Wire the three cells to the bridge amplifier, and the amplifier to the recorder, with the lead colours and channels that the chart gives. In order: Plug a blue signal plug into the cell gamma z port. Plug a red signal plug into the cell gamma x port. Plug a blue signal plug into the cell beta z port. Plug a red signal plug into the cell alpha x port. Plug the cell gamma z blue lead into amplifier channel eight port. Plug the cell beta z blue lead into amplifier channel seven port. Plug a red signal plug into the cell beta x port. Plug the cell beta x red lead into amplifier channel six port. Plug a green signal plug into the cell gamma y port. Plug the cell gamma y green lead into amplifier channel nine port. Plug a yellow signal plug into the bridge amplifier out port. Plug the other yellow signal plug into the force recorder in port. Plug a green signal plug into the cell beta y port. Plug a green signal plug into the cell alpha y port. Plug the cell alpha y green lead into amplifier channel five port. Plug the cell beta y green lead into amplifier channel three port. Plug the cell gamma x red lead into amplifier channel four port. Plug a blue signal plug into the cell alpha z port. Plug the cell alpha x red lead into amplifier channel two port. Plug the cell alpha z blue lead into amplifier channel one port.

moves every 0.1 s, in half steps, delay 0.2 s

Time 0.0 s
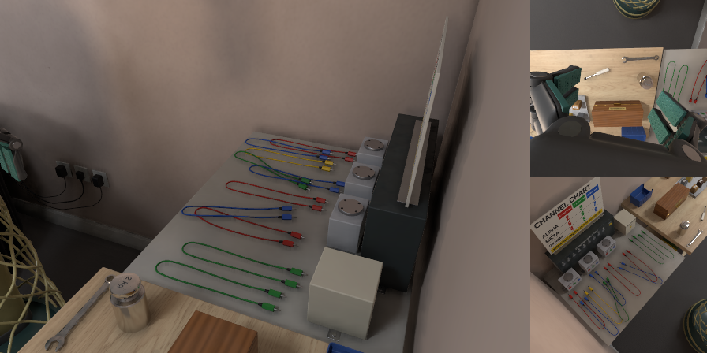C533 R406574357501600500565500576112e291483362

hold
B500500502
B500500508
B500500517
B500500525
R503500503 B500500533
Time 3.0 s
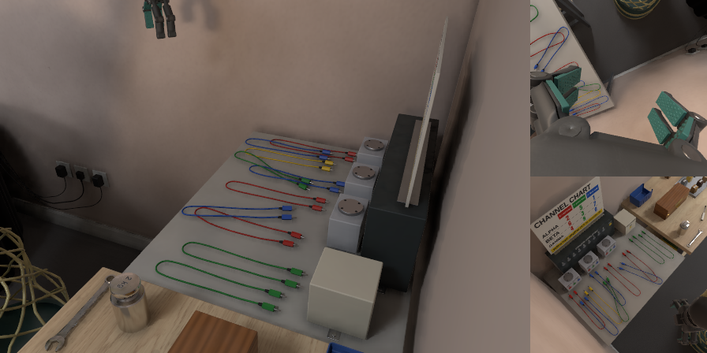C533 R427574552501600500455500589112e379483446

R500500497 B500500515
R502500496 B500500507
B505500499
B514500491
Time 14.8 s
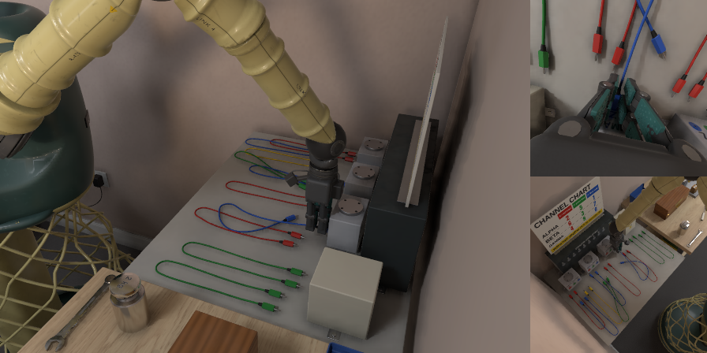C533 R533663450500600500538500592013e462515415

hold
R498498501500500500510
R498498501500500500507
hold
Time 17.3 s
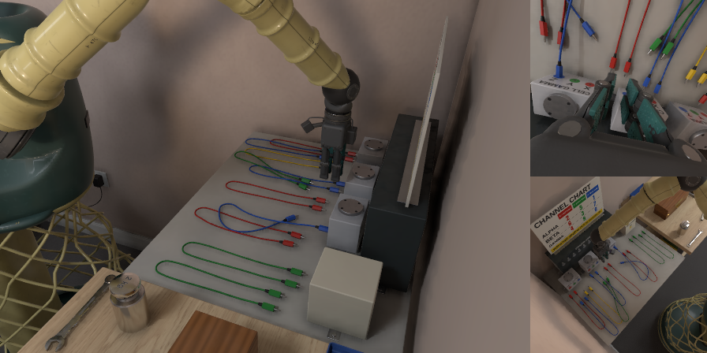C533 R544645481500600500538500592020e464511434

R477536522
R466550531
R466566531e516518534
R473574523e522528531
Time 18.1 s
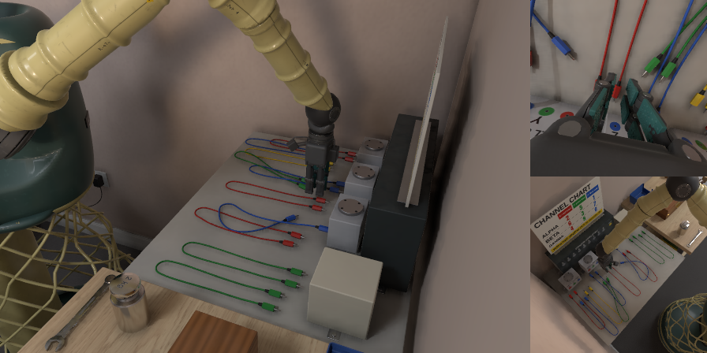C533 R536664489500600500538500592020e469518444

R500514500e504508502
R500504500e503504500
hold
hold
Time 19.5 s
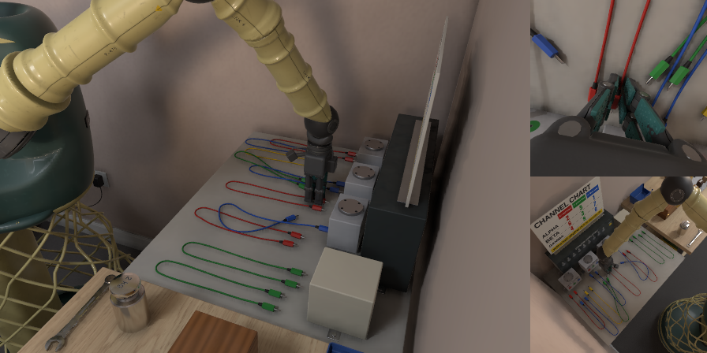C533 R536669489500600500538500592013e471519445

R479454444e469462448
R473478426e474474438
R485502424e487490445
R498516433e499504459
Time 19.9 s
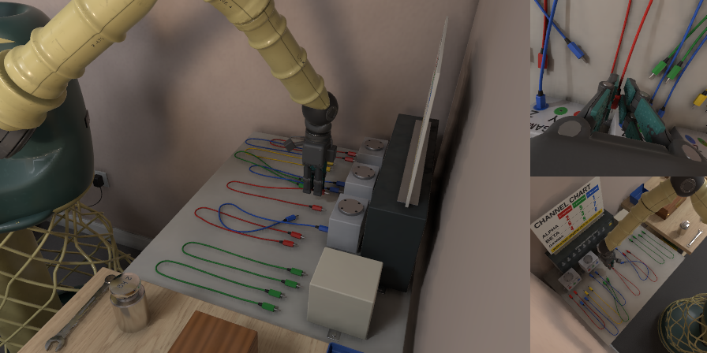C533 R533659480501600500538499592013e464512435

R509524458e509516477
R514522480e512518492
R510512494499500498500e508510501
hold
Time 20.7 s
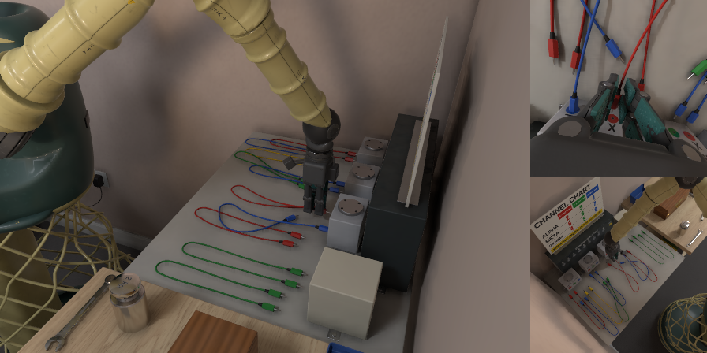C533 R533663468501600500538500592013e465514429

R508500503
R510500502
R511500501
R510500499
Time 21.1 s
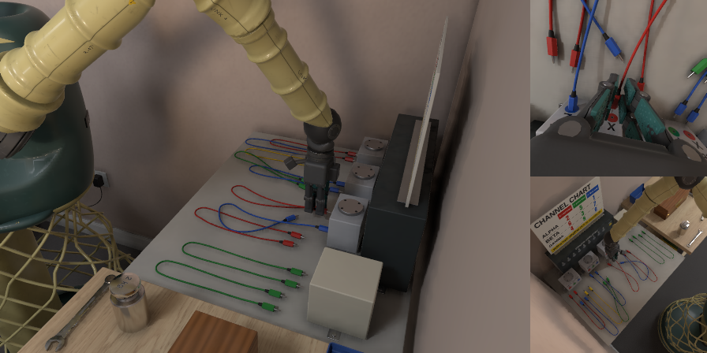C533 R535663468501600500538500592013e466515429

R510500499
R510498497
R510498497
R510498497
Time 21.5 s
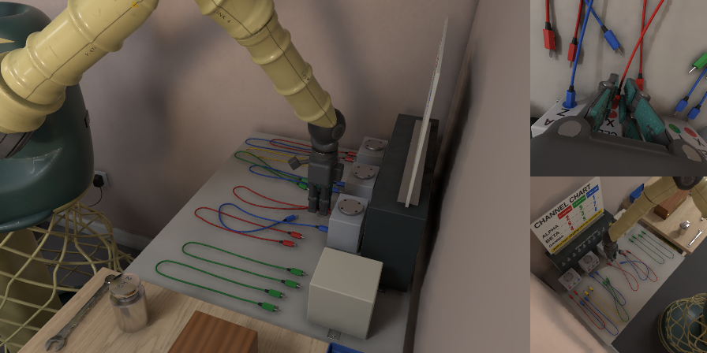C533 R537663468501600500538500592013e467516429

R512498495
R515498495
R515498495
R516498494
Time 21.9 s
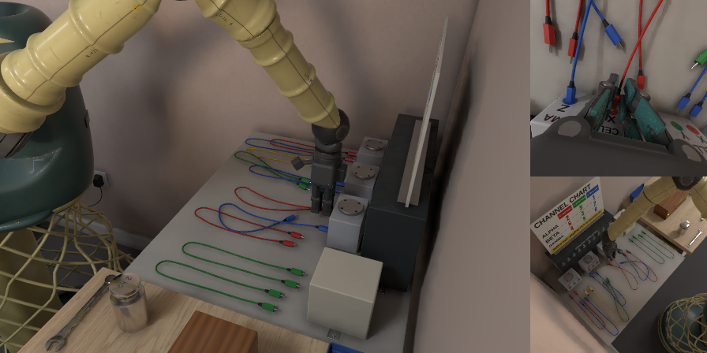C533 R538663467500600500538500592013e467517428

R518500493
hold
hold
R507498499
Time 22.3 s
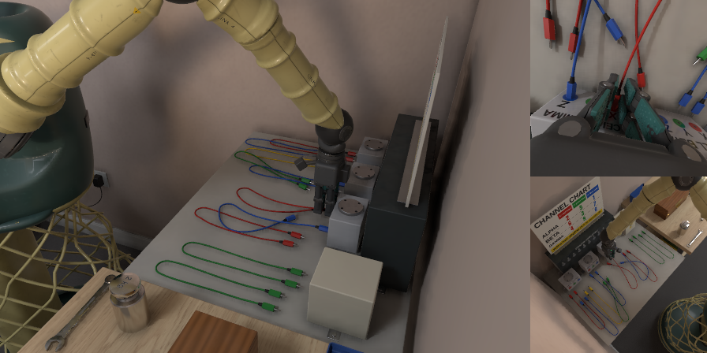C533 R540663466499600500538500592013e468518427

R501498502
R498498501
R498498501
R498498501
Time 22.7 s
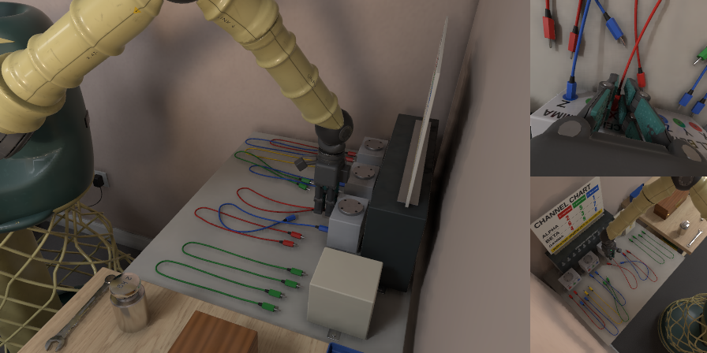C533 R540663466500600500538500592013e468518428

hold
hold
R498498501500500500510
R498498501500500500507
hold
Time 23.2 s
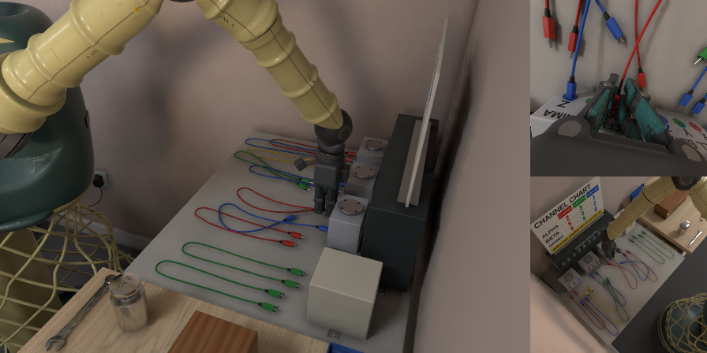C533 R540663466501600500538500592019e468517428

hold
R500494500
R500480500
R500460503e484480490
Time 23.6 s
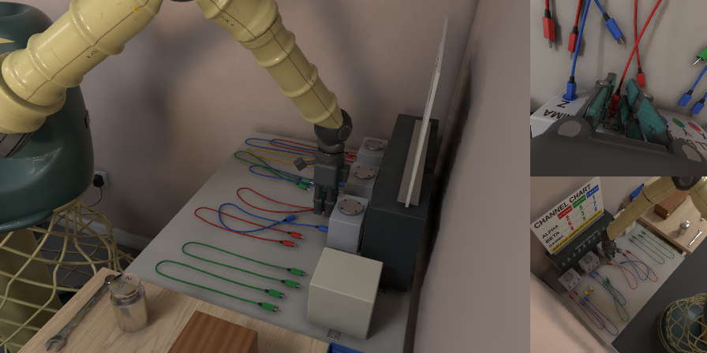C533 R540663466501600500538500592020e468517428

R501438507e474470488
R506428519e475468498
R514430544e483476517
R520448567498502501500e497490537
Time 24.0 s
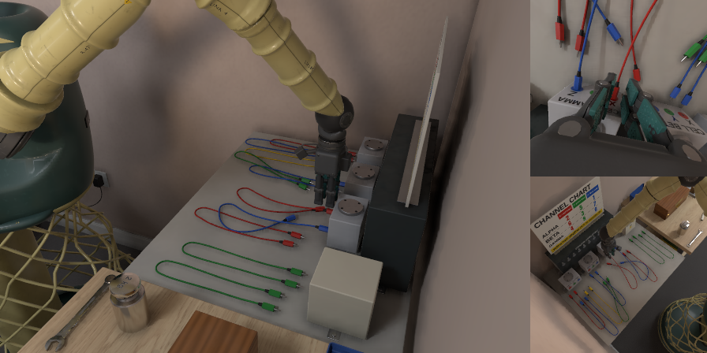C533 R540653467501600500538499592020e464513426

R528474582
R530494587500502500500
R528504582
R524504571502502499500
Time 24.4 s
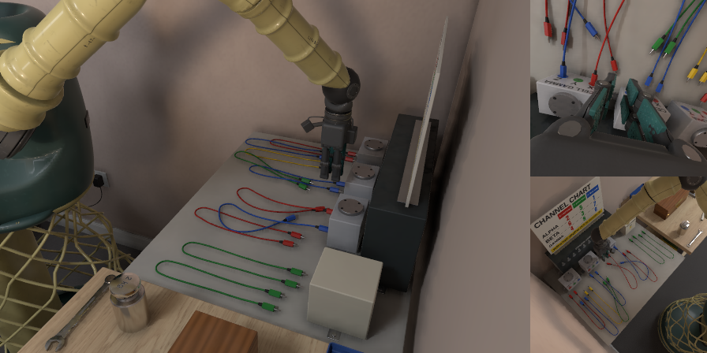C533 R545644482500600500539500592020e463511434

R516504552
R509502532
R503500513
hold
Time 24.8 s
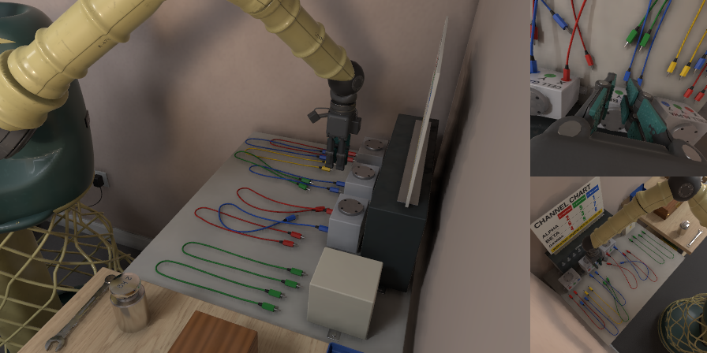C533 R550645496501600500540500591020e468515446

R500500500
hold
R500504503
R495514507
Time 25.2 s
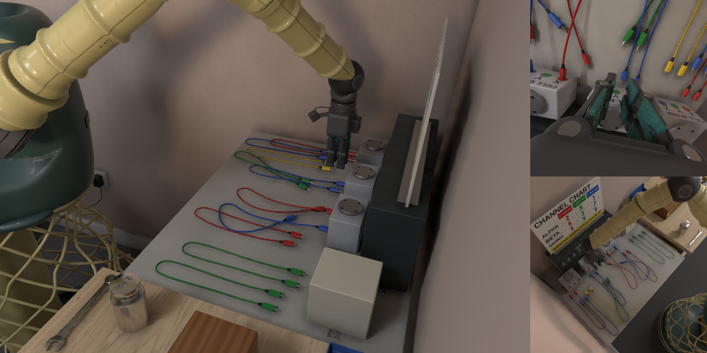C533 R550645496501600500540499592020e468515446

R492532512e511514509
R488550520e517524517
R487566525e519530526
R488574520500498500500e523536527
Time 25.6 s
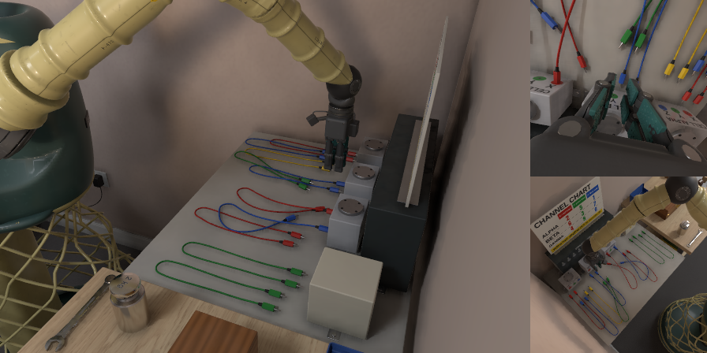C533 R549651499501600500540499592020e470518448

R492570512e522536523
R495558504e520532514
R498542501e515526508
R500528500e510518505
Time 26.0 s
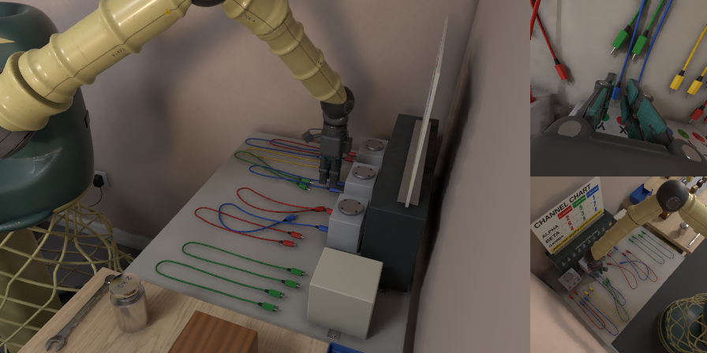C533 R547665502501600500540500592020e474524453

R500518500e505512503
R498508501e503504503
Re501500502
hold
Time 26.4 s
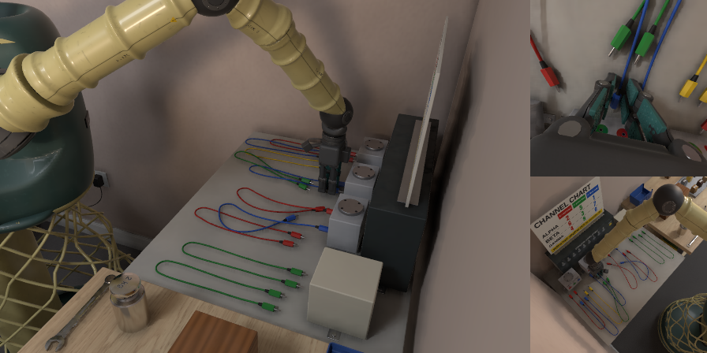C533 R547671501501600500540499592020e476529454

hold
R500500500500500500480
hold
R500498500
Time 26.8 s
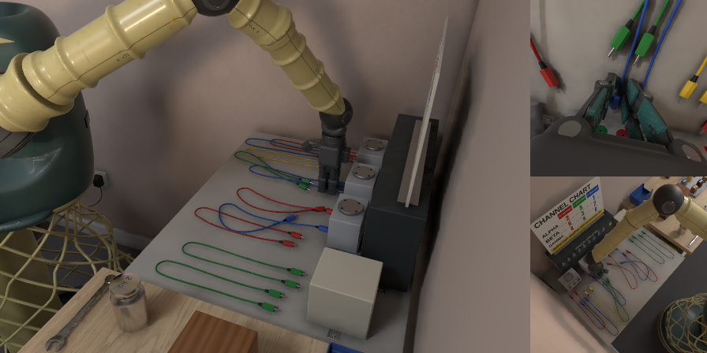C533 R547671502501600500540499592019e476529454

hold
hold
hold
R500484500
R499464498
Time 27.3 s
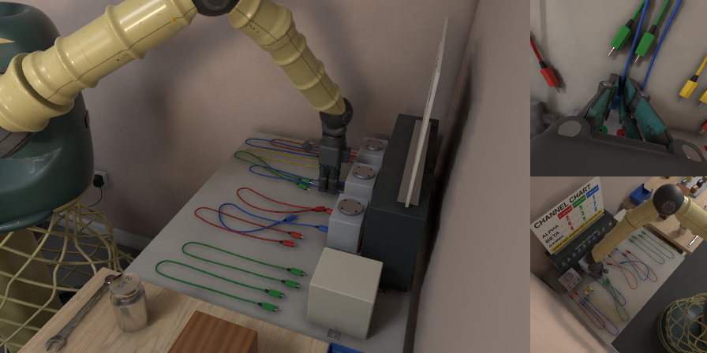C533 R547671501501600500540499592013e476529454

R492444488
R487438472e473456465
R478460450500498500500e477462454
R472494437e485478452
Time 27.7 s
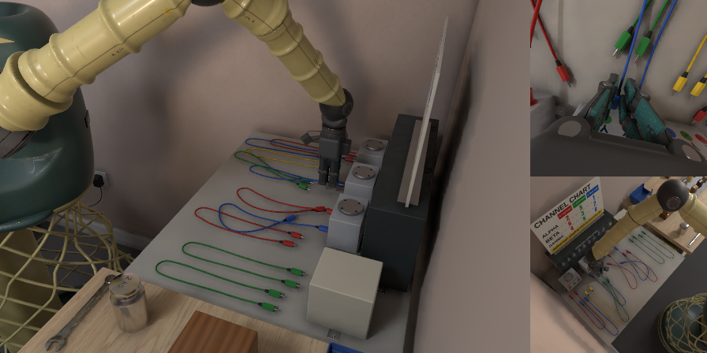C533 R546662500501600500540499592013e473524452

R481520453e498498470
R493528480e506510492
R497520497e507510505
Re503504503
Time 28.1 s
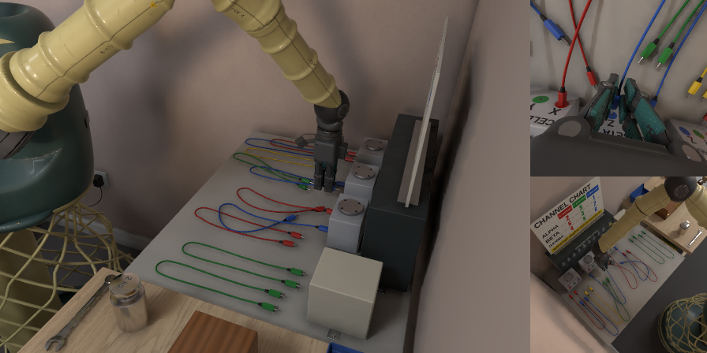C533 R542662489501600501539499592013e471519444

hold
hold
hold
R501500502
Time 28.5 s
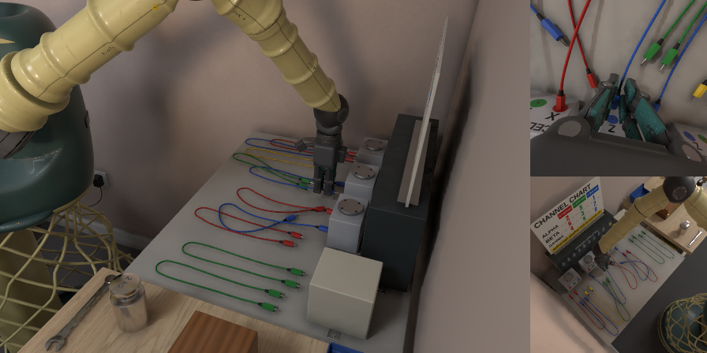C533 R542663489501600500539499592013e471520444

R507500502
R510500502
R510500502
R511498501
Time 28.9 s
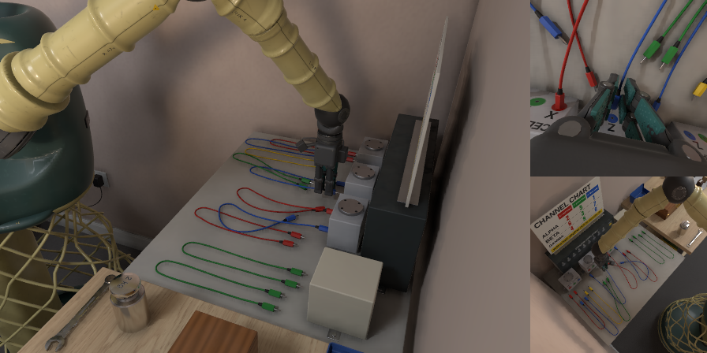C533 R543663489501600500539499592013e471520444

R510498499
R510500497
R510500497
R510500497
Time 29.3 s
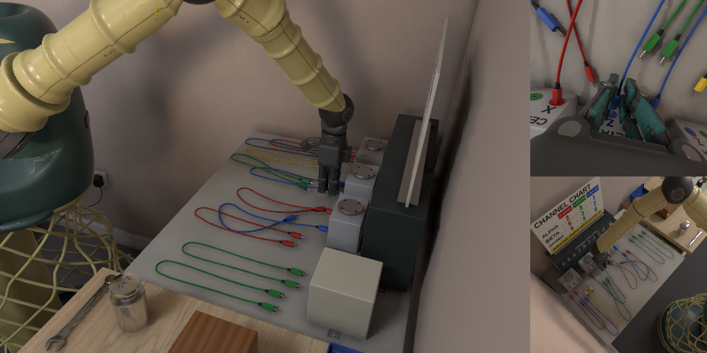C533 R545663489501600500539499592013e472522444

R512498495499500498500
R512498495
R513498494
R513498494
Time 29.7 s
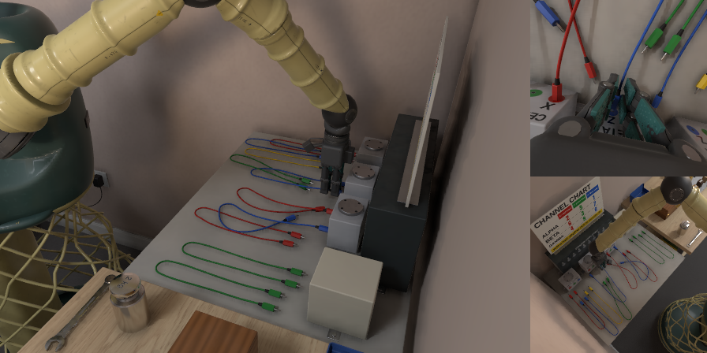C533 R547663489500600500539500592013e473523444

R518498493
R518498493
hold
R507500496
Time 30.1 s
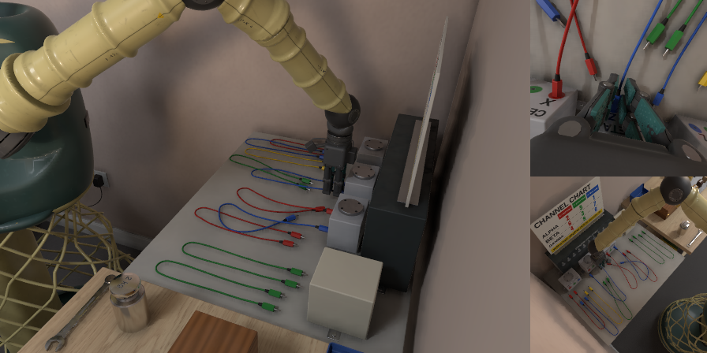C533 R549663488500600500539500592013e473524443

R502498499
R498498501
hold
R497498500
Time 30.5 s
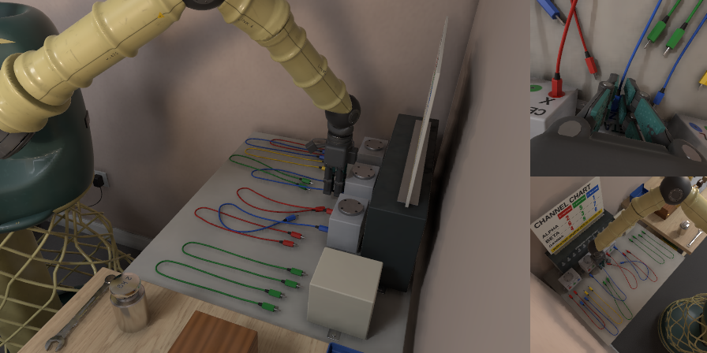C533 R549663488501600500539500592013e473523443

hold
hold
R497498500500500500510
R497498500500500500507
hold
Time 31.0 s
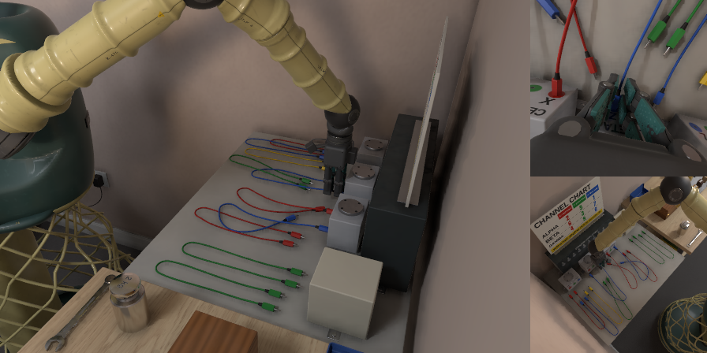C533 R548663488501600500538500592019e473523443

hold
R501494502
R498480501
R500458503
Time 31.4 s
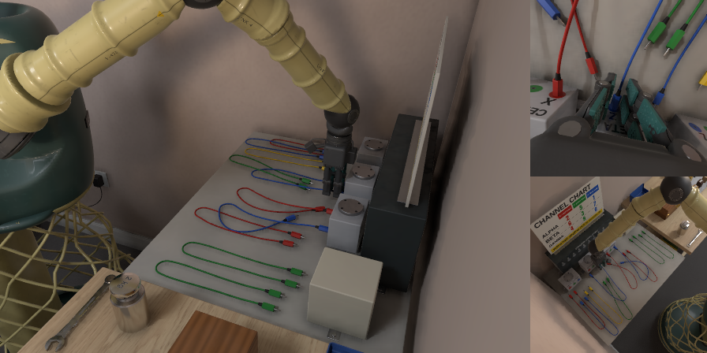C533 R548663488501600500538500592020e473523443

R501434507e480470488
R508422522e480470496
R518430545e487482519
R526450570e500498543
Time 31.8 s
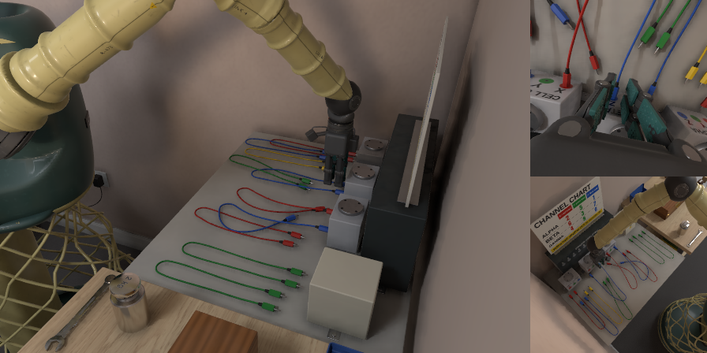C533 R549653489501600500538499592020e470519442

R532476586498502501500e513518558
R534494592
R534504595500502500500
R533504593502502499500
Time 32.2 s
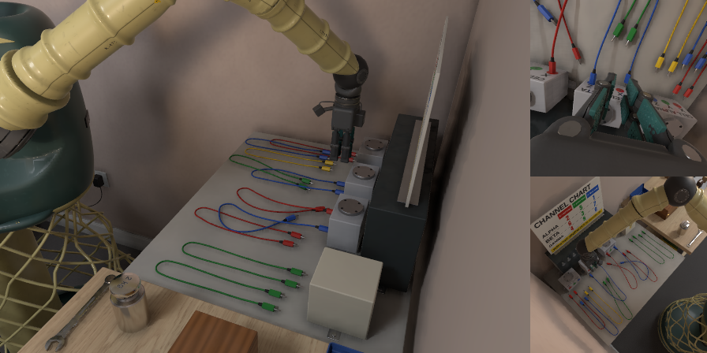C533 R555643504501600500539500592020e470518450

R533504593502502499500
R533504590
R532504586502502499500e515550561
R527504574e512546551
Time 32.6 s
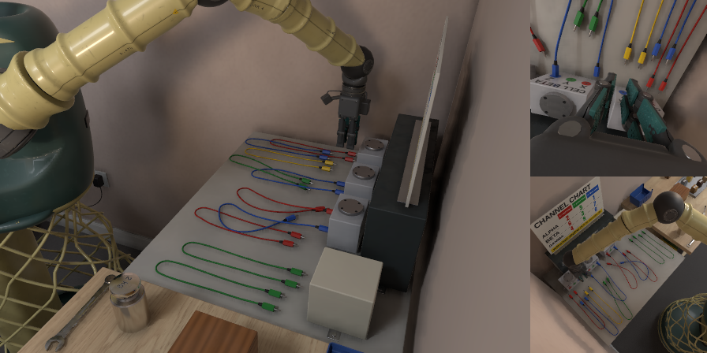C533 R563644526500600500540500591020e475530469

R519502552e508534538
R512500532e505520525
R505498515499502498500e502508511
Re501502502
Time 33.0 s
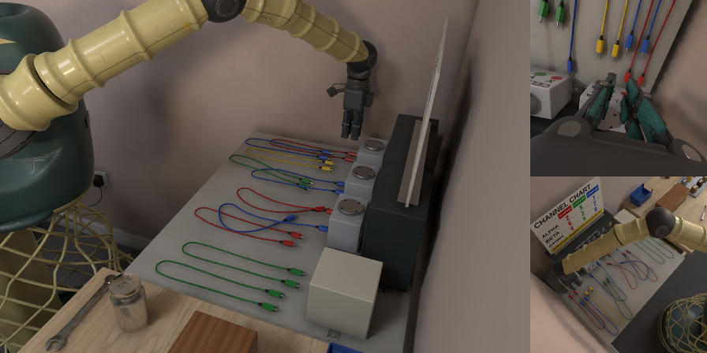C533 R568645538500600500541500591020e477537476

hold
hold
R500500500
hold
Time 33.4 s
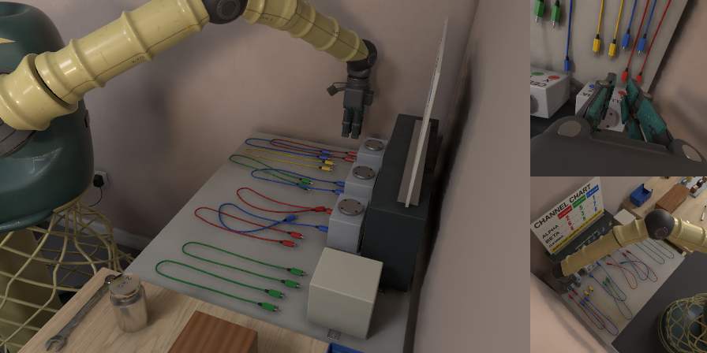C533 R568645539501600499542500591020e477538478

R498510504
R495522510
R492542518500498500500
R488558523
R490572522
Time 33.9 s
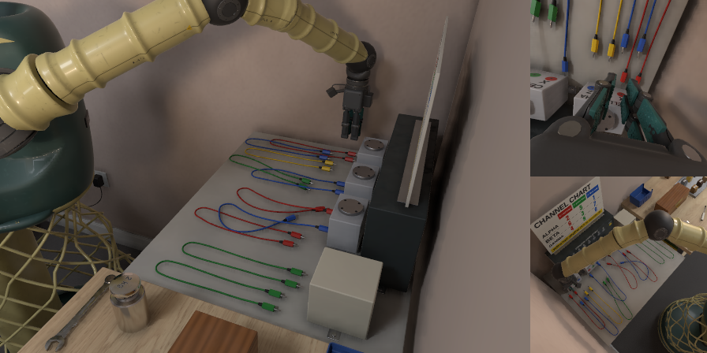C533 R568647540501600500542500591020e477539479

R493576516
R497566508
R497550503502500499500
R499532498
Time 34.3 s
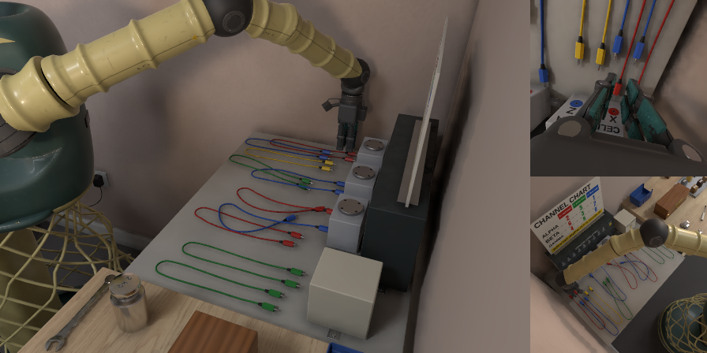C533 R566662544501600499541500591020e479547483

R499522498
R500512500
hold
hold
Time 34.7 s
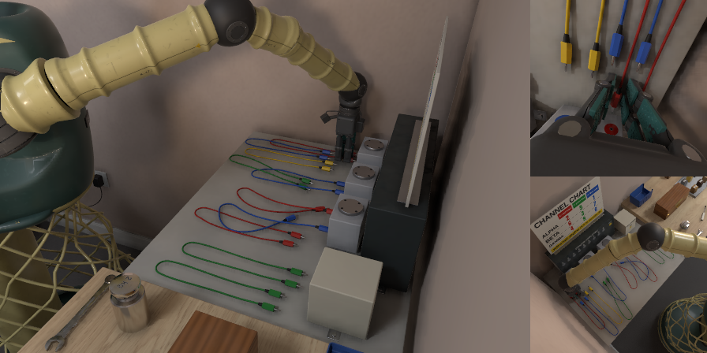C533 R566670544501600500541500591020e481551485

R500500500500500500480
hold
hold
hold
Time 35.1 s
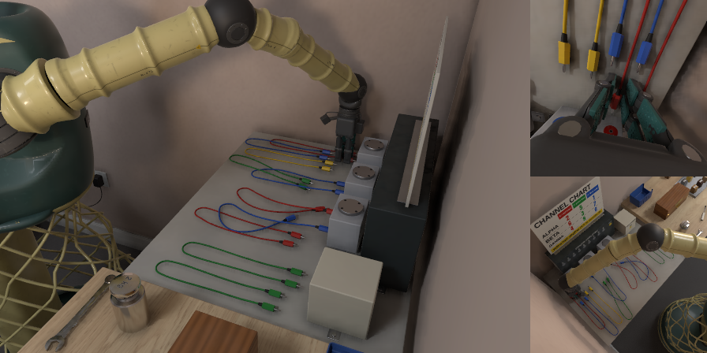C533 R566671545501600500541500591017e481552485

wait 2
R498486501
R498470501
R498448501e491470489
R494438500e491464487
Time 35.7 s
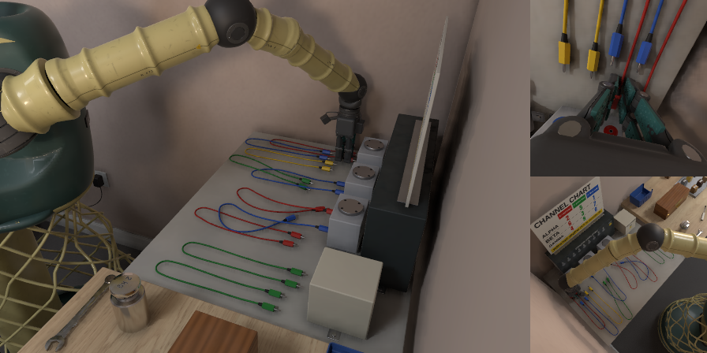C533 R566669545501600500541499591013e480550484

R487462500500496500500
R484496500500494500500
R494520500
R509522495
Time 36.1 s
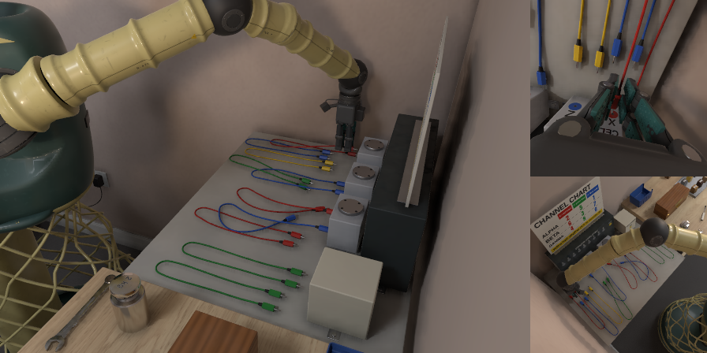C533 R564659545502600500540499592013e479544482

R509512495
hold
hold
hold
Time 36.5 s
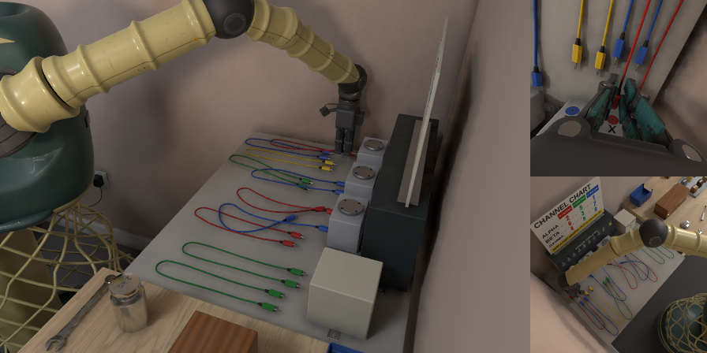C533 R565663544501600500539499592013e480546482

hold
hold
R503500500
R507500502
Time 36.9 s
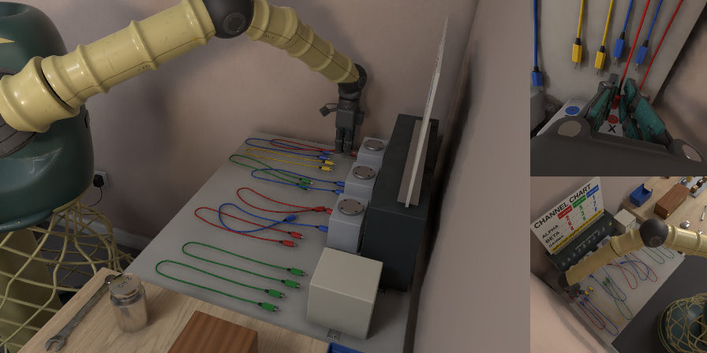C533 R565663544501600500539499592013e480546482

R511500504
R511500504
R510500502
R510498499
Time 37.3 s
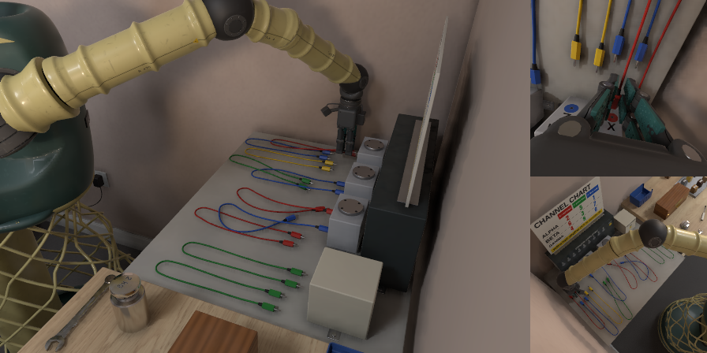C533 R566663544501600500539499592013e480548483

R510500497
R509500495
R510500497
R513498494
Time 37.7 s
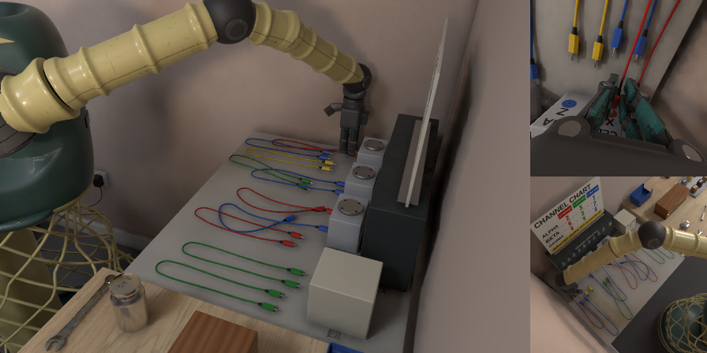C533 R568663544501600500539500592013e481550483

R515500495
R515500495
R515500495
R518500493
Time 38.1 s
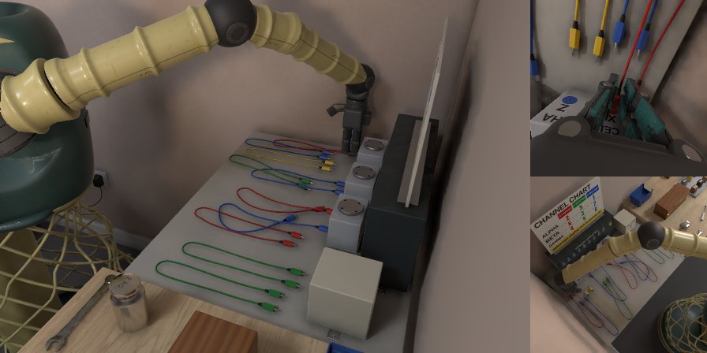C533 R570663543501600500539500592013e481551483

R518500493
hold
R507500499
R503500500
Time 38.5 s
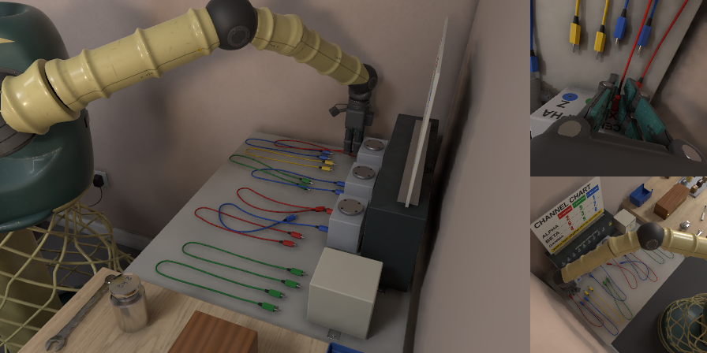C533 R571663543500600500539500592013e482553483

R498500501
hold
hold
R498500501500500500510
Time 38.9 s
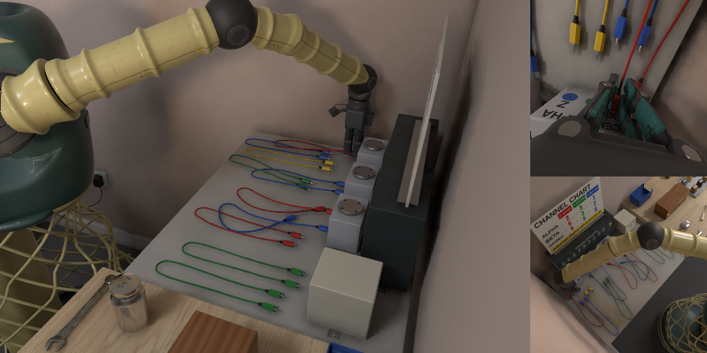C533 R571663543501600500539499592013e482552483

R498500501500500500507
hold
R500498500
R500490500
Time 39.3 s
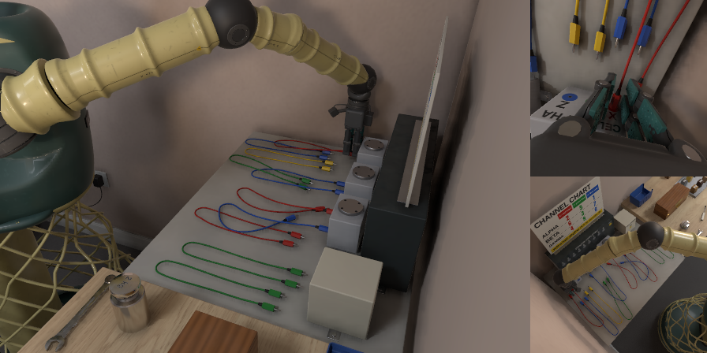C533 R571663543501600500538499592020e481552483

R500474500
R495456494
R487438482500498500500
R477440464500492500500e486438459
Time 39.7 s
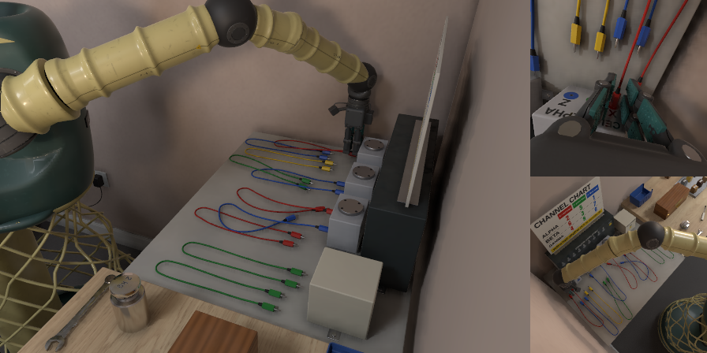C533 R571660543501600500538499592020e480548482

R469460448500478500500e490442440
R460482434498468501500
R452492423498466501500
R444492413500466500500
